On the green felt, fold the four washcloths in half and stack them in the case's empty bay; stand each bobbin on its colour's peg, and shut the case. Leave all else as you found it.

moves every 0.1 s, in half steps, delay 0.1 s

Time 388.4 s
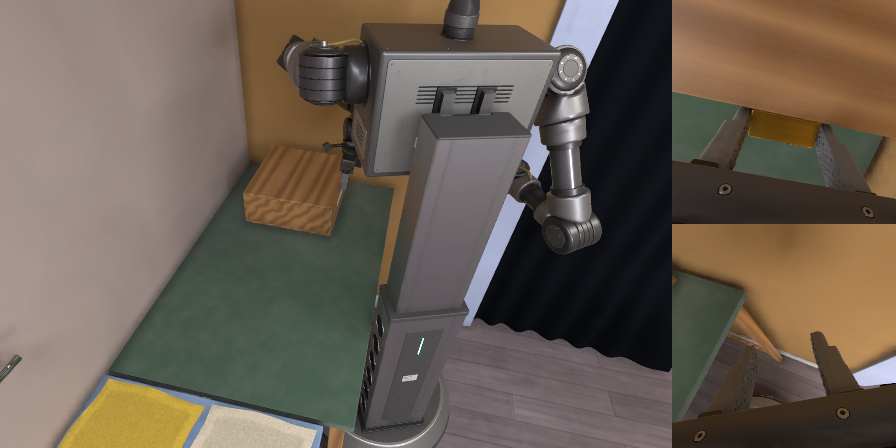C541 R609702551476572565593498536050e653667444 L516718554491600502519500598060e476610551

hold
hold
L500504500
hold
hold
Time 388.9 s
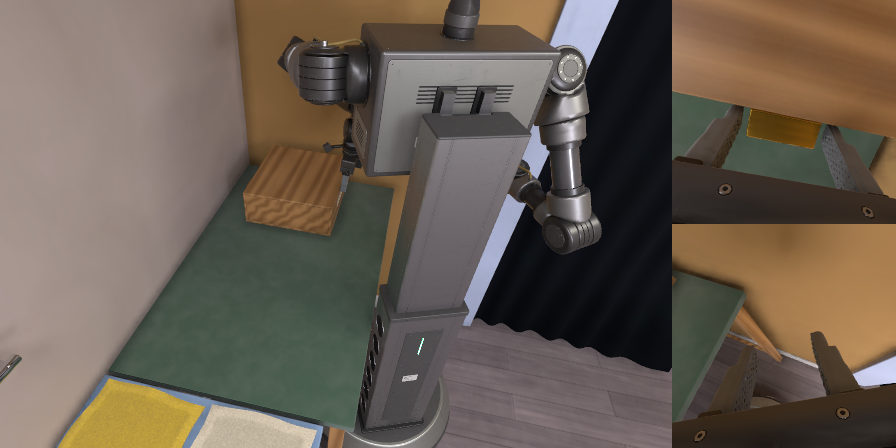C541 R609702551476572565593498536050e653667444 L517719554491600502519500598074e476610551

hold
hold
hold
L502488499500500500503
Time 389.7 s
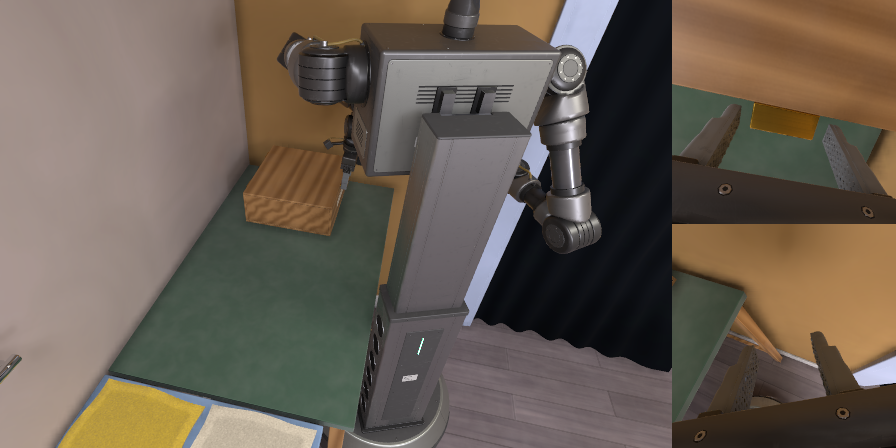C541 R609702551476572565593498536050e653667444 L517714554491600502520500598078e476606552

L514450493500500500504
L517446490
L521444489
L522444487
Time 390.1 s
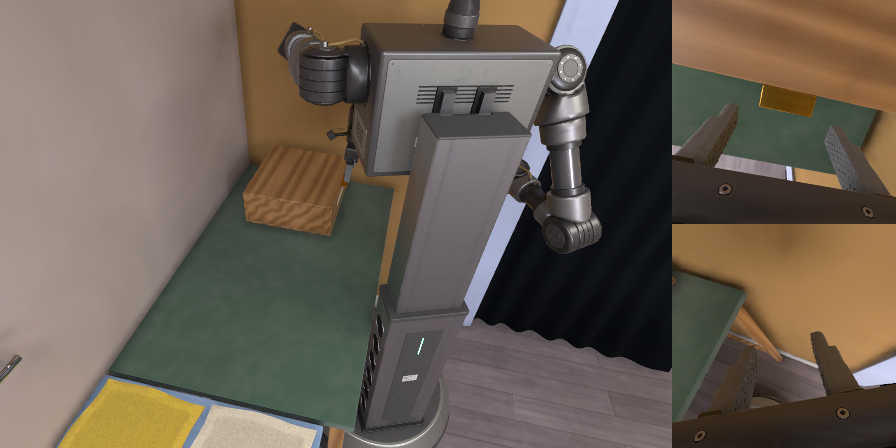C541 R609702551476572565593498536050e653667444 L520704552491600502519500598082e477599554

L522448487500500500503
L519456488
L515464491
L508478494
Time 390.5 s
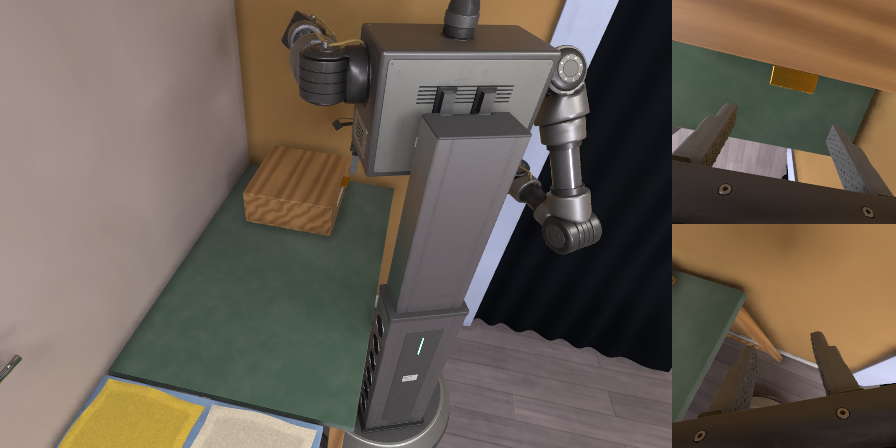C541 R609702551476572565593498536050e653667444 L524694550491600502519500598085e480593555

hold
hold
hold
hold
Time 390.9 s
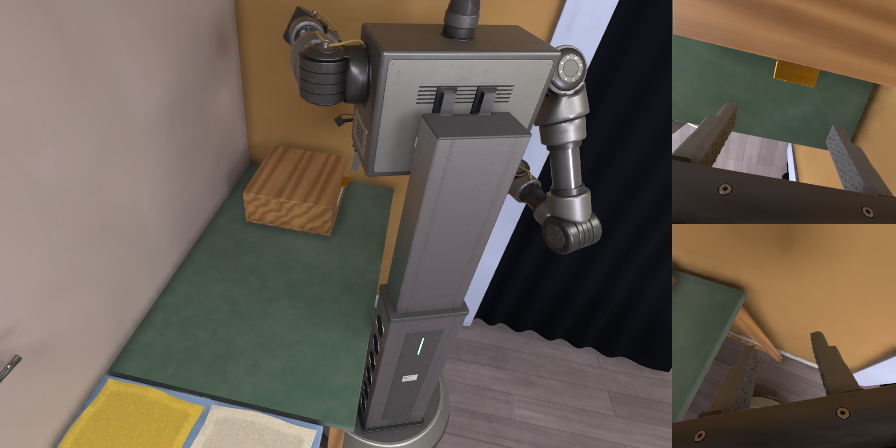C541 R609702551476572565593498536050e653667444 L525692549491600502519500598085e480592555

hold
hold
hold
hold
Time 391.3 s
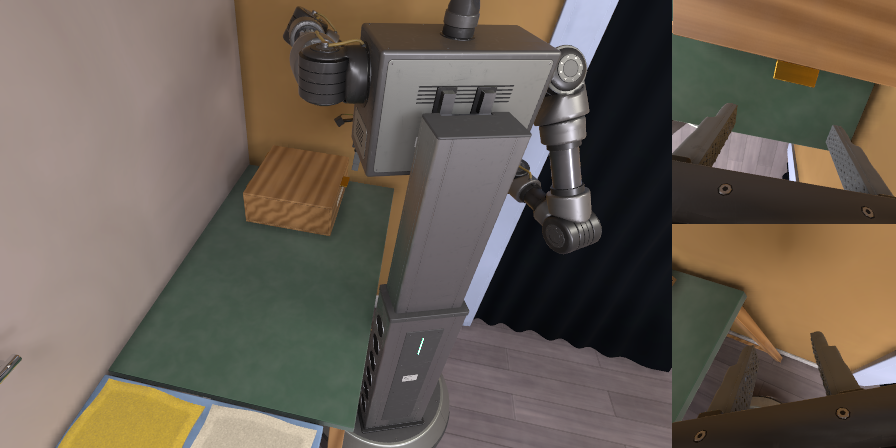C541 R609702551476572565593498536050e653667444 L525692549491600502519500598085e480592555

hold
hold
hold
hold
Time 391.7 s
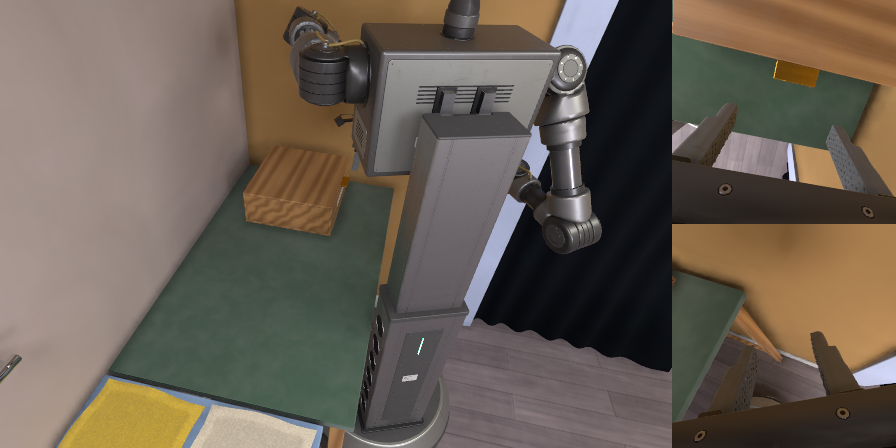C541 R609702551476572565593498536050e653667444 L525692549491600502519500598085e480592555

done
